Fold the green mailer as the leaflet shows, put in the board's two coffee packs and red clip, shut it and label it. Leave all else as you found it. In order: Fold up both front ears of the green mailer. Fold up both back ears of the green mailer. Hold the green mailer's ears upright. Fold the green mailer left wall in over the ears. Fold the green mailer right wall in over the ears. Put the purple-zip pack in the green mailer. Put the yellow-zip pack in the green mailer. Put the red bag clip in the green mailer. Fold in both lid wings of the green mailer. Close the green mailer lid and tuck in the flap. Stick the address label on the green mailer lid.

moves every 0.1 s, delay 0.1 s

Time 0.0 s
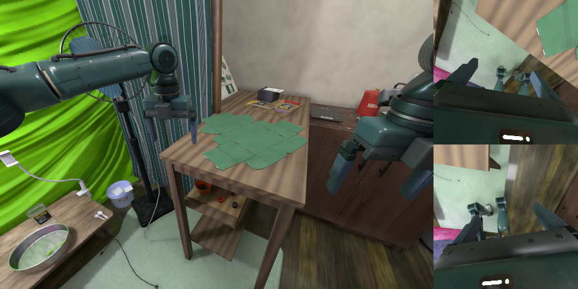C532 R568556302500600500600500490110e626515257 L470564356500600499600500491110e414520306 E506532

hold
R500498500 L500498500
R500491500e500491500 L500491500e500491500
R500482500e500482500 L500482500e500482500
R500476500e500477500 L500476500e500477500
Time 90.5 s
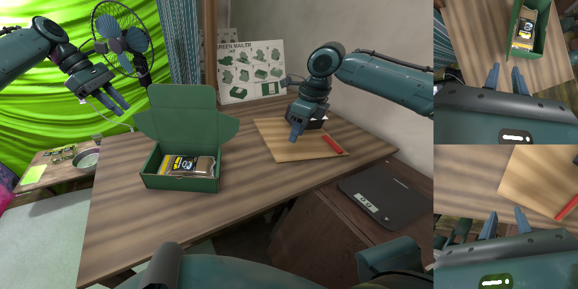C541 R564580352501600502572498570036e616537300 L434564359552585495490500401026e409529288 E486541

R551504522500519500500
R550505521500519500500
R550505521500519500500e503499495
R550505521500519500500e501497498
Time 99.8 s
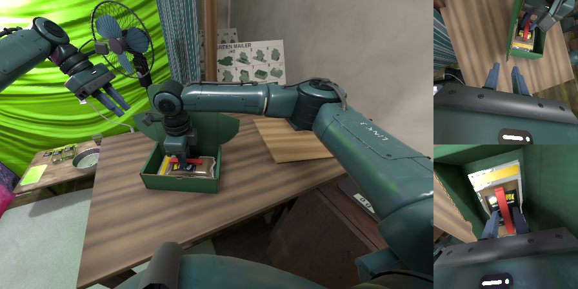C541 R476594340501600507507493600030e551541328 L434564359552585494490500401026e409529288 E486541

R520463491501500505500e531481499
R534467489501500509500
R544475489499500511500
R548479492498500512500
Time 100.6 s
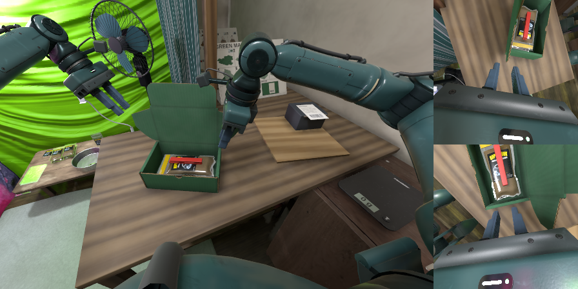C541 R507570336471596506507496600026e591535319 L434563359552585495490500401026e409528288 E486541

R541479521498499515500e543504468
R527486533499500515500e524505480
R513494543500500513500
R504499532500500508500
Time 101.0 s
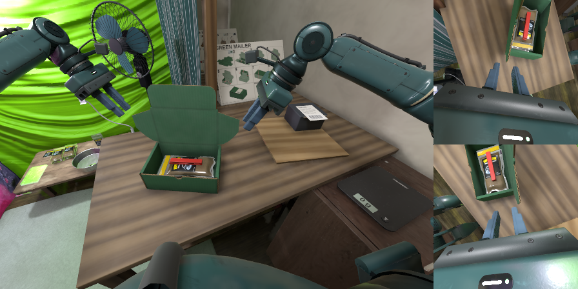C541 R522564348451587504507499600026e608539308 L434564360552585495490500401026e409529288 E486541

hold
hold
hold
R487519500 L511518497501498500500
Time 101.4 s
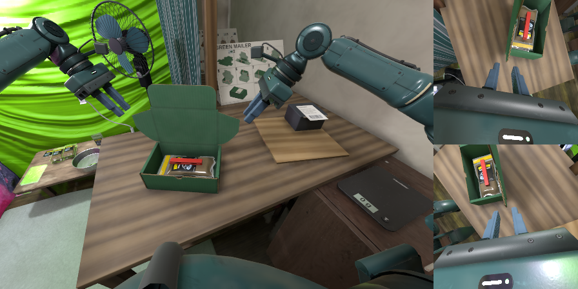C541 R522563353447585504507500600026e608540308 L434564359552585495490500401026e409529288 E486541

R476535499 L520534493501497500500
R478532499 L517531493
R490515500 L510515497500499499500
R498505500 L505504499
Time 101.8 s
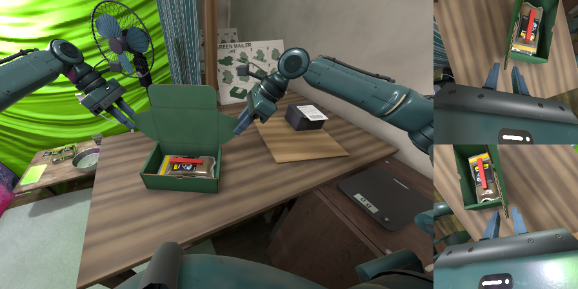C542 R515574353447585504507500600026e606544310 L440574357552585497492501400026e402534285 E486541

L501502500
hold
R500500500500500500474 L500500500500500500474
hold
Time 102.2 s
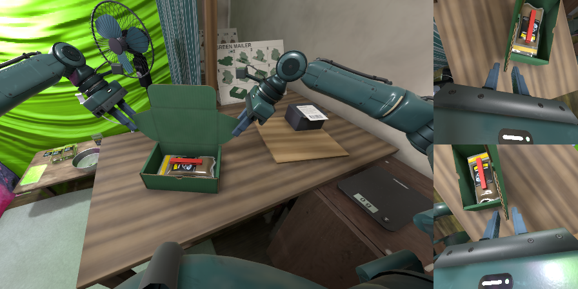C541 R515575353447585504507500600025e605544310 L440575357553585497493501400026e402535285 E486541

hold
hold
hold
hold
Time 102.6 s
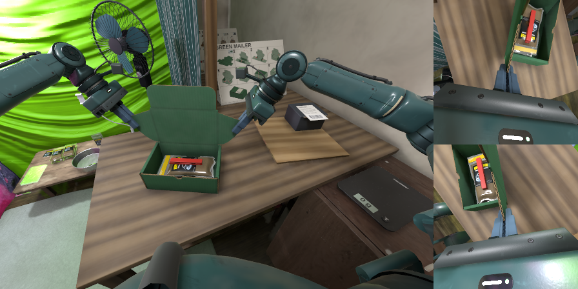C541 R515575353447585504507499600003e605544311 L440575357553585497493501400003e402535285 E486541

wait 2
R500500499500501500500 L500500500500499500500
R499500496500508500500 L500500497500492500500e487495490
R499500493500516500500 L500500493501484500500
R498500490500519500500 L500500490501480500500
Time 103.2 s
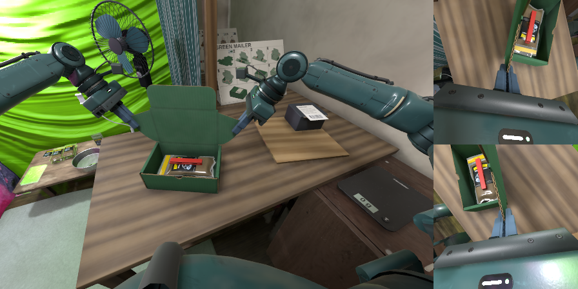C542 R514575352447585507512499599002e606544310 L440575357553585499497500400002e400534283 E486541

R497500490499520500500 L501500490500480500500
R497500491499520500500 L502500491500480500500
R496500492499520500500e499492501 L503500491500480500500
R495500492499520500500e496493503 L503500491500480500500
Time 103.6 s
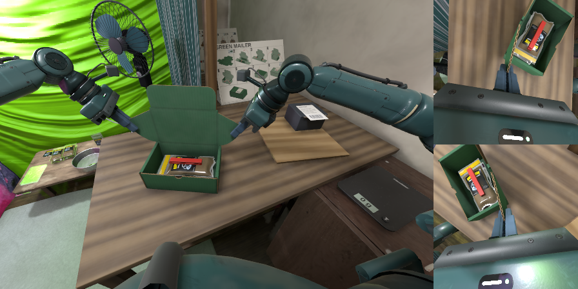C541 R514575349451585522539499592002e608543308 L441575353551585514526501403002e389533273 E486541

R495500492500520500500 L504500492500480500500
R494500492500520499500 L505500492500480500500
R493500493499520499500 L505499492500480500500e492489487
R493500494499520500500 L506499493500480500500e495486490
